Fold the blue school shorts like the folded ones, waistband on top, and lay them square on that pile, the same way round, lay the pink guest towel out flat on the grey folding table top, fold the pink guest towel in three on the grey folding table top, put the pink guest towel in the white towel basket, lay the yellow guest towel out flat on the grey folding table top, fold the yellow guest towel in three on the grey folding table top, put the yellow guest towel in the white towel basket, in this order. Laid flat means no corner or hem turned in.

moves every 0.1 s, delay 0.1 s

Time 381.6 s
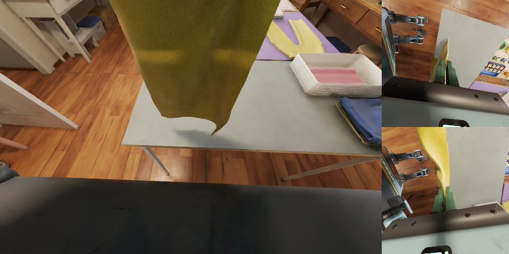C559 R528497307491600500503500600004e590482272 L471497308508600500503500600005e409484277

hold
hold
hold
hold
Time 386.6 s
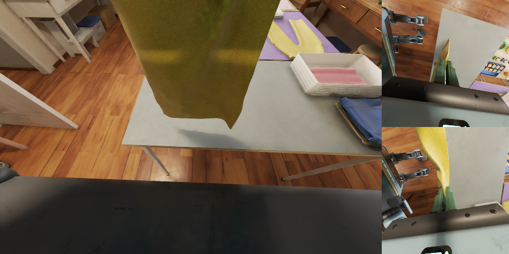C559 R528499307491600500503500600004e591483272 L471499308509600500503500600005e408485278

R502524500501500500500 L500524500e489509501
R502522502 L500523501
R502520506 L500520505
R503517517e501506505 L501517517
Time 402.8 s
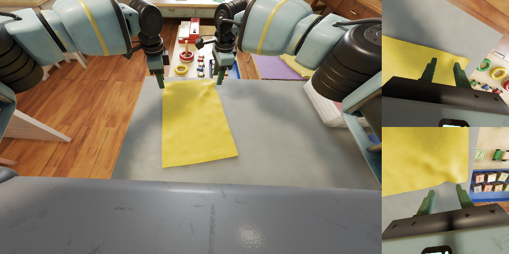C559 R528592364500600503486497599050e571532298 L471589354499600500486500599041e416529300

R499515500498501500500 L509502455499502499500e480495493
R499514500 L509502452499502499500e483492493
R498513500 L508503452
R499511502500501500500 L508503452
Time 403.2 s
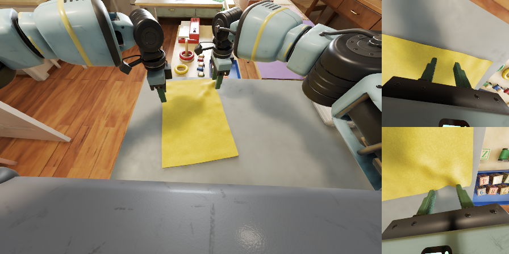C559 R528597363500600500487500599050e569535298 L474590335500600500488500599041e408526297

R499511502 L507505453
R499509504 L506505456e494498497
R499508504 L504505462e496497498
R500506504 L503504468e498499499
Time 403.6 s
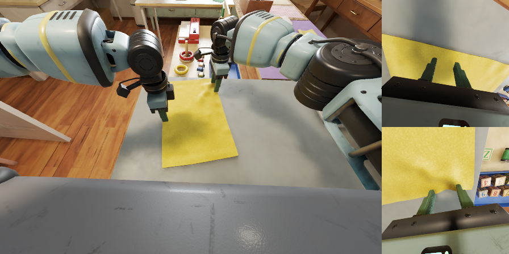C559 R527602365500600500488500599050e566538298 L477592315500600501488499599041e404525295

L502502482e499501500
L501501494
L500501499499500500500
hold
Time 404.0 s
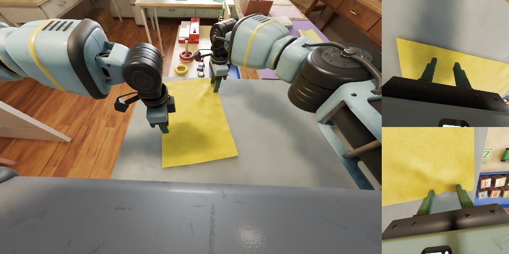C559 R527604366500600500488500599050e564539298 L478593307500600501488499599041e403525295

R500501500
hold
R500502500
R500503500
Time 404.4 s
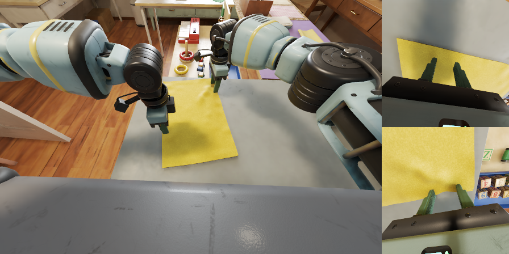C559 R527604366500600500488500599050e564539298 L478593307500600500489500599041e403526295

R500503500
hold
hold
R500502500500500500509
R499502502
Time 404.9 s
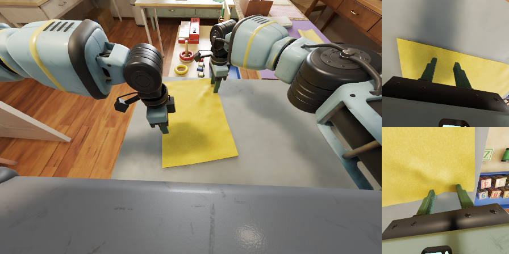C559 R527604366500600500488500599050e564540298 L478593307500600500489500599041e403526295

R499502503
R499503502
R500503502
hold
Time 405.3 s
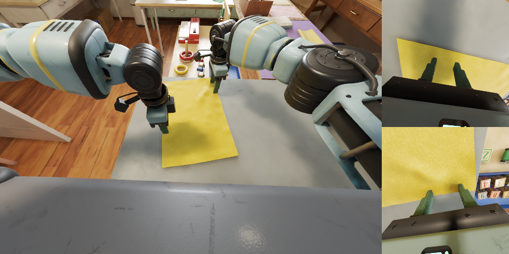C559 R527605366500600500488500599059e563540299 L478593307500600500489500599041e403526295

hold
hold
R500493500500499500500
R500485500
